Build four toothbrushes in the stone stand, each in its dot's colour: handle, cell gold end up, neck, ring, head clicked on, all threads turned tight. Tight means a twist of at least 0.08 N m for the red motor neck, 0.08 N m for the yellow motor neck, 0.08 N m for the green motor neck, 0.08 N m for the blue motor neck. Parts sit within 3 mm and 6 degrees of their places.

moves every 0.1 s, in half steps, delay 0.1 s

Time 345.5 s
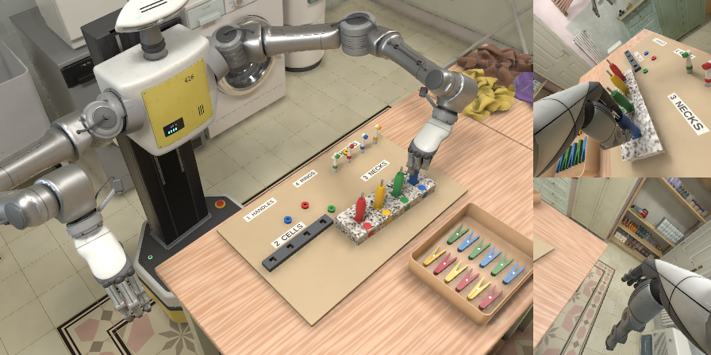C547 R416705374500600500557500418104t509490633i525612635m507613635r489613631e322683416 L586741480500600499575501566010t516467634i516430636m507451567r489453560e552687561

L495496506504528498500t500489497
L498496509t500488497
Lt500487496
L496498505500500500500t500487496
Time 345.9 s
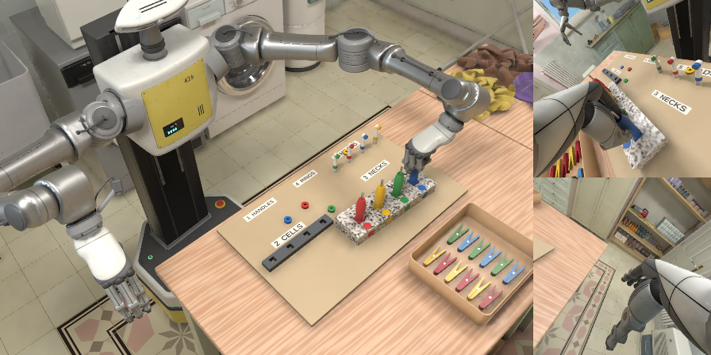C547 R416705374500600500557500418104t509490633i525612635m507613635r489613631e322682417 L585741480499600499591501541011t516468634i516431635m507451567r489453560e549688548

L496498505t500487496
Lt500487497i502514496
Lt500486496
Lt500488497i502512497
L498498506503498497500t500495499i501505499
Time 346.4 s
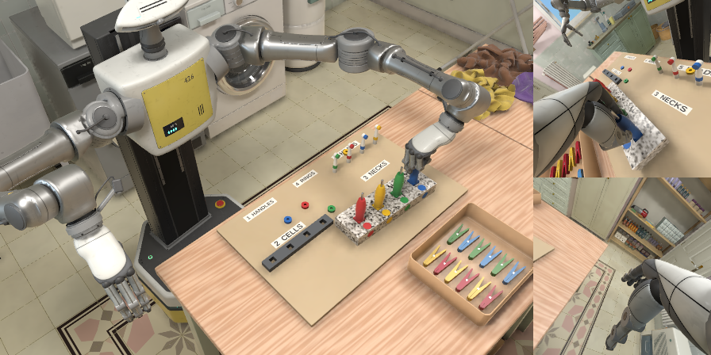C547 R416705374500600500557500418104t509490633i525612635m507613635r489613631e322682417 L585741480498600498591502541011t515469634i516432635m507451567r489453560e549688548

L501496506504496495500t500501500i500500499
L501496506503494497500i500499500
L501496506503488497500
L500498503501458498500t500500499i500499500
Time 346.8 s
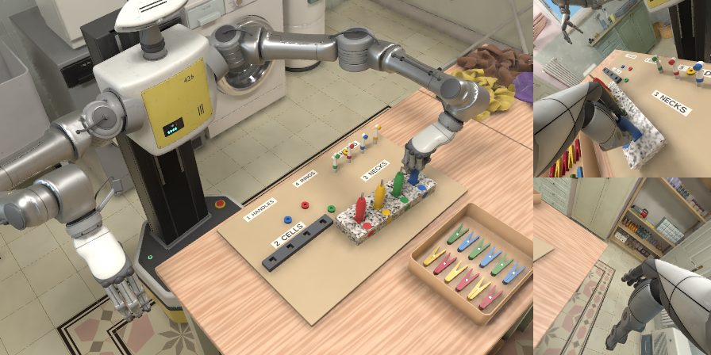C547 R416705375500600500557500418104t509490633i525612635m507613635r489613631e322682417 L585741480499600500590501544014t515471634i516430636m507451567r489453560e549688548

L499498502500420497500t500502500i500499500
L499496504498398499500t499504500i500496500e518466630
L499494504498392499500i500497500
L499496502498394499500t500501500
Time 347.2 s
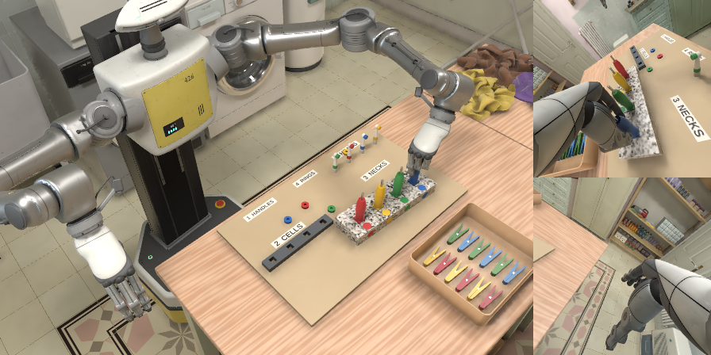C547 R416705375500600500557500418104t509490633i525612635m507613635r489613631e322682417 L585741480500600501553499585018t515474634i516427636m507451567r489453560e552684568

L498498499497400497500
L497498497496426499500e489458542
L497496497496462499500
hold
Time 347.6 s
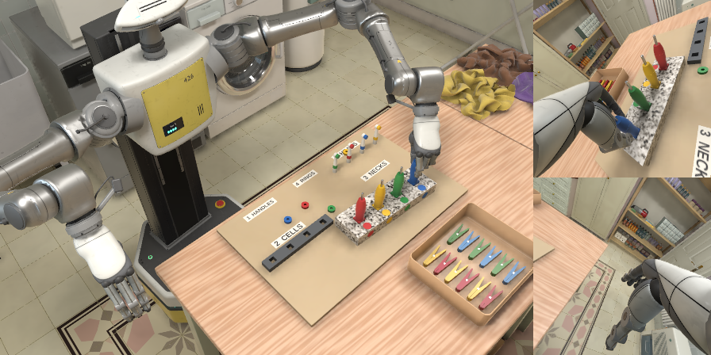C547 R416705375500600500557500418104t509490633i525612635m507613635r489613631e322682416 L585741480499600501495499600019t515474634i516426636m507451567r489453560e551674583

hold
hold
hold
hold
hold
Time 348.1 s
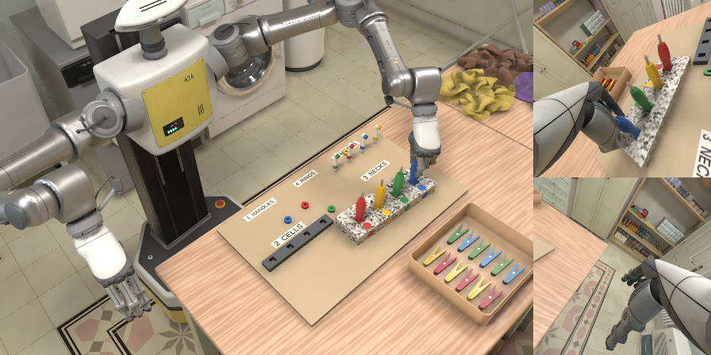C547 R416705375500600500557500418104t509490633i525612635m507613635r489613631e322682416 L585741480500600501493499600019t515474634i516426636m507451567r489453560e550673584

hold
L500498500498502499500t500497501i500504500m500502513r500504511
L500498500498504499500t500496501i500506500
L499498502500504500500t501495500r500502509
L499498502500506500500t501494500i501506500
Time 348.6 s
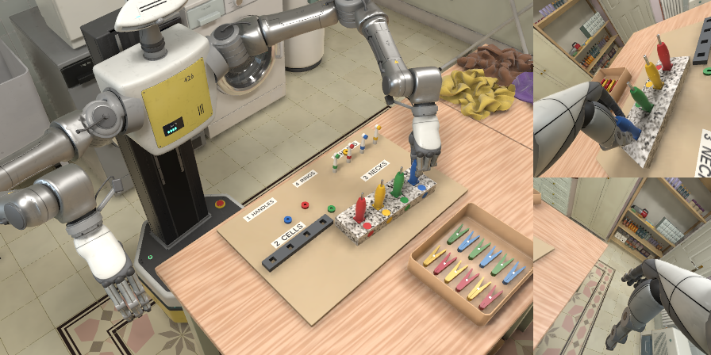C547 R416705375500600500557500418104t509490633i525612635m507613635r489613631e322682416 L585740479500600500495500600013t515471635i516430636m507453579r489457570e550674584

L499498502500510500500t501495499i501505499
L500498503500518500500t501489497i502511496m500500497r500499498
L500498503500546500500t502483495i503517494r500500497
L499498504500576500500t502482495i503518494m500500496r500500497
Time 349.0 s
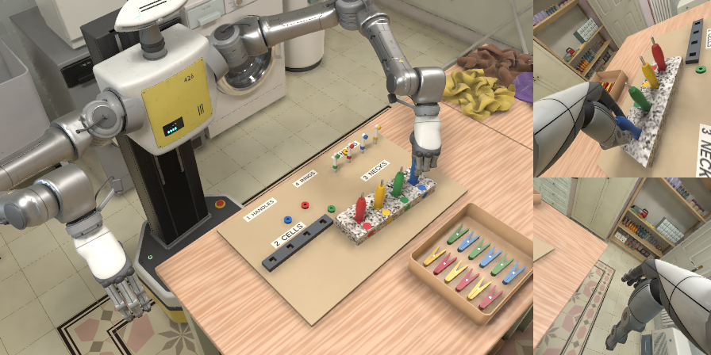C547 R416705375500600500557500418104t509490633i525612635m507613635r489613631e322682416 L585740480500600500505500600011t515469634i517431636m507453579r489456570e551675583

L497498503499594502500t501483495m500500497r500500497e509548412
L497498503500598503500t501484495m500500497r500500497
L497498503502598501500t501484495i503519494m500500497r500500497
L496498505503594500500t501484495m500500497r500500497
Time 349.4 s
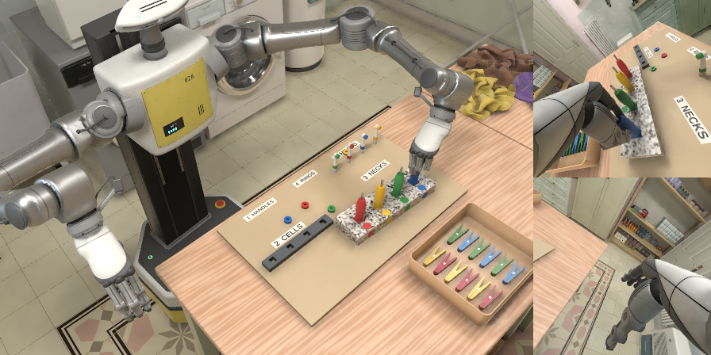C547 R416705375500600500557500418104t509490633i525612635m507613635r489613631e322682416 L586740480500600499565500576009t516468634i516431636m507453575r489456566e552684569

L493498505503570500500t501485496i503518494m500500497r500499497
L494498508503540500500t501486496i503518494m500500497r500499497
L495498509503518500500t501485496m500500497r500499497
Lt501485495m500500497r500499498
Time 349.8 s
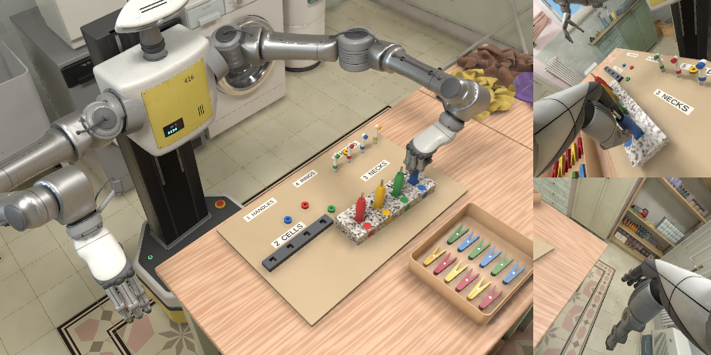C547 R416705374500600500557500418104t509490633i525612635m507613635r489613631e322682417 L586740479500600499590501543009t516467634i516433635m507453571r489455562e549688549

Lt501485495m500499498
Lt501485495m499499498r500498499
L496498505500500500500t501485496
Lt501485496
Lt501484496
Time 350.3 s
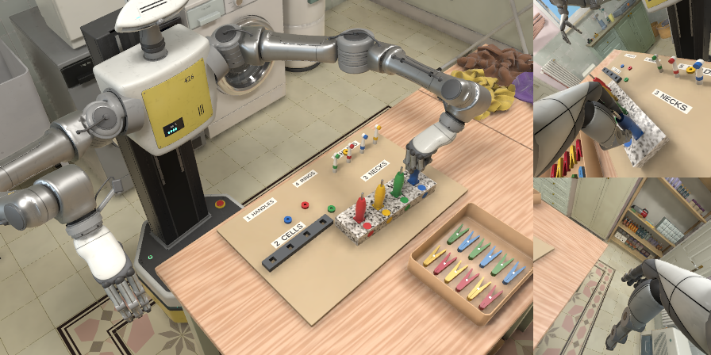C547 R416705374500600500557500418104t509490633i525612635m507613635r489613631e322682417 L586740479500600499591500542009t516468634i517433635m507452568r489453560e548688547

Lt501484495
Lt500486496i502514495
Lt500494499i501506499
Lt500501500i500499500
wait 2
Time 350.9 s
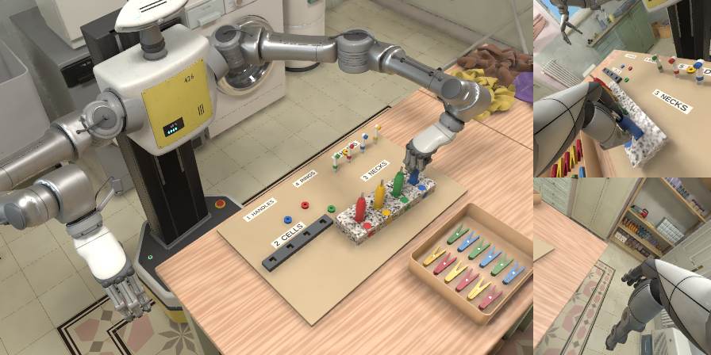C547 R416705375500600500557500418104t509490633i525612635m507613635r489613631e322682417 L585740479500600499591501542012t515470634i516431636m507452567r489453560e548688547

Lt500500499i500500499
Lt500501500i500498500
Lt500502500
hold
hold
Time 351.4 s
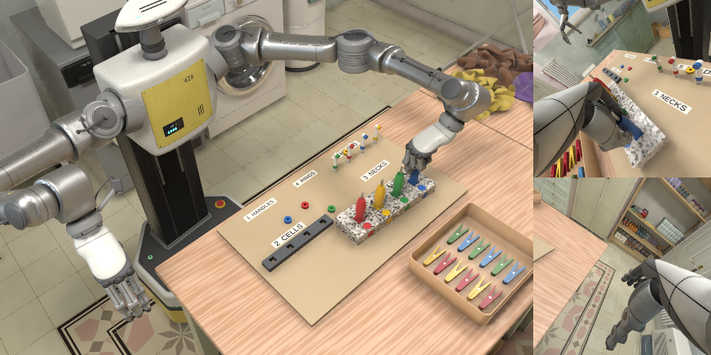C547 R416705375500600500557500418104t509490633i525612635m507613635r489613631e322682417 L585740480500600499591500542015t515472634i516429635m507452567r489453560e548688547

Lt500499500i500499500m500500502r500501503
Lm500503505r500501505
L497500503m500501507r500501506
Lm500500506r500502505
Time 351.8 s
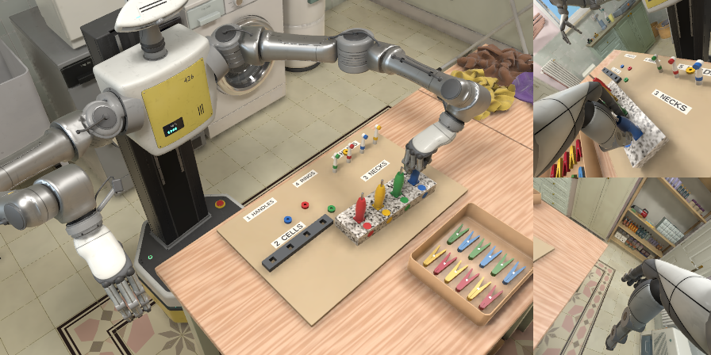C547 R416705375500600500557500418104t509490633i525612635m507613635r489613631e322682416 L585740480500600499591500542014t515471634i516428636m507454571r489454564e548688547

hold
Lm500500502
hold
Lt500501500i500499500
Lt500503500i500497500m500500502r500500501
L498498506500498500500r500500502
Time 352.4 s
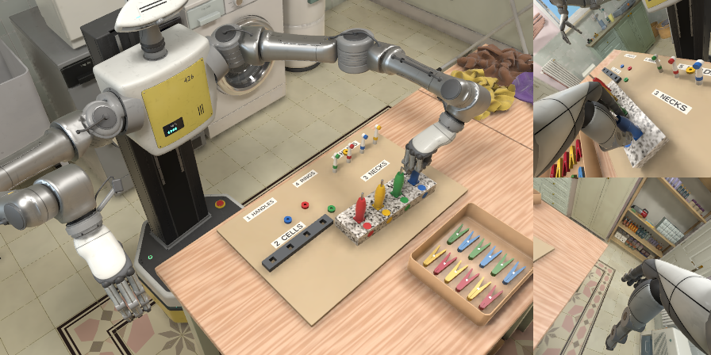C547 R416705375500600500557500418104t509490633i525612635m507613635r489613631e322682416 L585740480500600499591500542015t515471634i516427636m507453576r489456568e548688547

L497498507500494500500m500500502r500501503
L498498506500488500500m500500502
L499500504500460500500m500500502
L499500502500424500500
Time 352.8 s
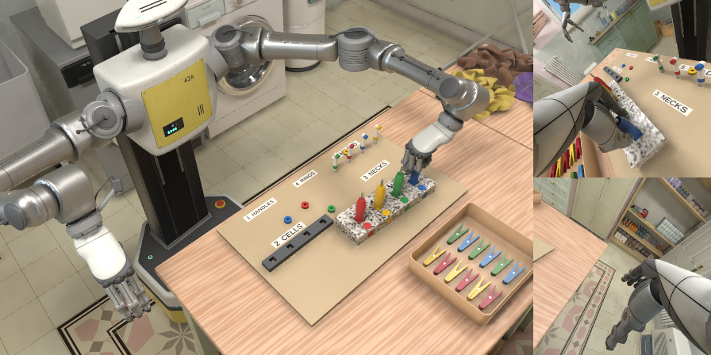C547 R416705375500600500557500418104t509490633i525612635m507613635r489613631e322682416 L585740480500600500589500546019t515474634i517424636m507453578r489457571e549688550

L499498504498402499500e519474629
L497496503498396499500m500499501
L497498503497398500500
L498498499496400499500e491452575
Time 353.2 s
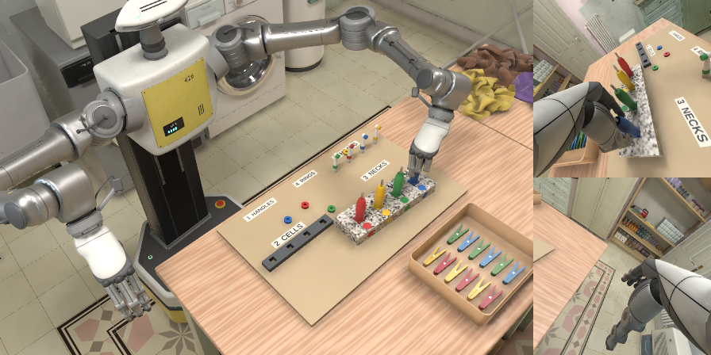C547 R416704375500600500557500418104t509490633i525612635m507613635r489613631e322682417 L585741480501600502546498589019t515474634i517424636m507453580r489457571e553683573

L500498500496404499500
L497498500497410500500
L496498499496426499500
L497496497496458499500
